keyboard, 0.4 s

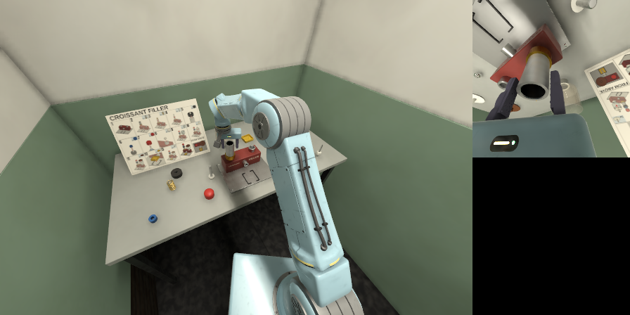R -55 489 563, 0 100 0, -100 0 -2, 53. Base. Head 5 45. Camera 646, 0 71 70, 100 0 0

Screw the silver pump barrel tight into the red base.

> d9 s17 q45
